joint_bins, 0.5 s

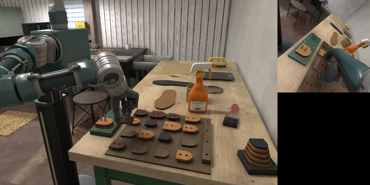R joints 71 63 -69 109 113 -75 -56, 443 -160 987, 1 -1 -100, -13 99 -1, 46, tips 15 16 124, 23 77 125, 6 77 125, -10 41 57, -22 41 52. Torso joints 696. Camera 781 -703 1314, -42 84 -35, 90 44 -3

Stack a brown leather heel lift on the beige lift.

124 158 123 196 121 154 162 84 128 128 128 128 128 128 128 128 128 127 129 128 128 129 127 127
